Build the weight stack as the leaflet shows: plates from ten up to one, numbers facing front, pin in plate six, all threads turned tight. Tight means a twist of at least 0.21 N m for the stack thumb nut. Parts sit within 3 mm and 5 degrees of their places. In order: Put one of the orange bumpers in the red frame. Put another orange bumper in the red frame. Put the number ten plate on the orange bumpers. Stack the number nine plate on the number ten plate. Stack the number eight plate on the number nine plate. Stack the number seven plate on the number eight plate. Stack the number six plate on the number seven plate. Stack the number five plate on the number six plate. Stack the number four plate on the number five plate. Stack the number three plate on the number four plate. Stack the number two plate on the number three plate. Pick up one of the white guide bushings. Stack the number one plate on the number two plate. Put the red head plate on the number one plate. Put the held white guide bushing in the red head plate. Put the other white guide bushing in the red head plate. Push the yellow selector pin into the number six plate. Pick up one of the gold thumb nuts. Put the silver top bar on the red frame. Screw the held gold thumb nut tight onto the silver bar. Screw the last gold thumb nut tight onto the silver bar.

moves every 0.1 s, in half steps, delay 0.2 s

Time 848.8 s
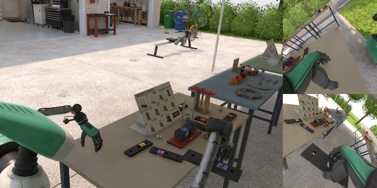C521 R564637438498600502549499587050t515514625i521579626m505578626r487577622l473583610e515633355 L437703553498600496411499545076t515499625i521407626m504407625r488407621l472406607e348650525

B492539464
B492537467
B493534469
B494531471
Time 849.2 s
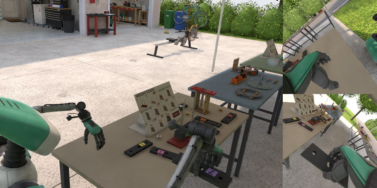C521 R552637430498600502560499580050t515514625i521579626m505578626r487577622l473583610e491633354 L440704560497600497417499555076t515499625i521407626m504407625r488407621l472406607e348650544

B494528474
B494525477
B495522480
B496519483
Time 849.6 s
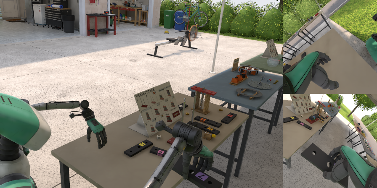C521 R544637426498600502565499576050t515514625i521579626m505578626r487577622l473583610e481633354 L442703563497600497421499561076t515499625i521407626m504407625r488407621l472406607e349650553

B496516486
B497513488
B498509491
B499506494
